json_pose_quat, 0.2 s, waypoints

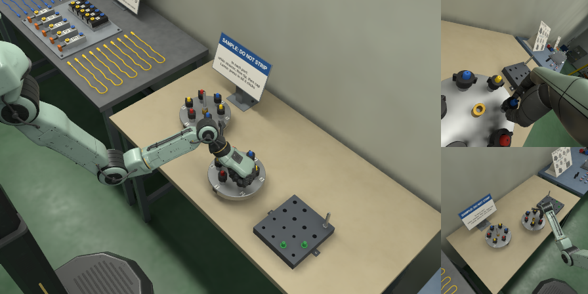R 628 -318 978, -1 0 -100, 45 -89 0, 14, tips 19 32 148, 21 78 149, 8 53 86, -13 49 76. Base. Camera -74 -1051 2328, 42 51 -75, 77 -64 0
{"arm": {"position": [0.628, -0.318, 0.978], "rotation": [0.000, -0.973, -0.231, 0.004], "gripper": 0.014, "thumb": [0.019, 0.032, 0.148], "index": [0.021, 0.078, 0.149], "middle": [0.008, 0.053, 0.086], "ring": [-0.013, 0.049, 0.076]}, "base": [0.000, 0.000, 0.000]}

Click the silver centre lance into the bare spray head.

{"arm": {"position": [0.628, -0.319, 0.980], "rotation": [0.001, -0.986, -0.168, 0.004], "gripper": 0.000, "thumb": [0.022, 0.061, 0.138], "index": [0.025, 0.053, 0.140], "middle": [0.008, 0.053, 0.082], "ring": [-0.013, 0.049, 0.074]}}
